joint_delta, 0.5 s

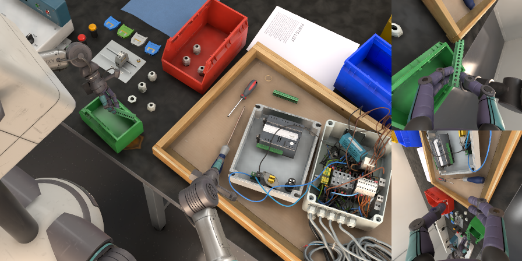R joints 146 73 50 133 78 58 56, 349 -210 225, 68 18 -71, -71 -6 -70, 31, tips 0 -21 96, 8 21 97, -8 21 97. L joints 93 50 79 83 139 70 -116, 366 132 125, -16 -70 -70, -68 -44 59, 7, tips 0 8 95, 8 -9 96, -8 -11 97. Torso joints 288. Camera -65 -439 1334, 37 26 -89, 59 -81 1

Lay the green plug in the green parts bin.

R500499500500500500500499t500500500i500500500m500500500 L490517489479505530492493t500485492i500513494m500517492
